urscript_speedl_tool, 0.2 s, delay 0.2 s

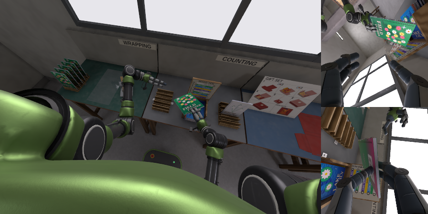R 211 629 310, -34 9 94, -21 -98 2, 0, tips 0 -9 143, 12 8 147, -12 8 146. L 17 565 476, 91 1 -42, 28 73 62, 70, tips 0 44 145, 12 -43 146, -12 -43 146. Base. Camera 1693, 0 88 47, 100 0 0

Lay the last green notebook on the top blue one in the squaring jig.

speedl(in_tool([-0.067, -0.102, -0.037, 0.17, -0.79, 0.34]), a=5) # right
rq_move(255) # right
set_thumb([0.000, 0.000, 0.000]) # right
set_index([0.000, 0.000, 0.000]) # right
set_middle([0.000, 0.000, 0.000]) # right
speedl(in_tool([-0.001, 0.003, 0.002, 0.00, 0.00, 0.00]), a=5) # left
rq_move(114) # left
set_thumb([0.000, 0.000, 0.000]) # left
set_index([0.000, 0.000, 0.000]) # left
set_middle([0.000, 0.000, 0.000]) # left
set_base([0.000, 0.000, 0.00])
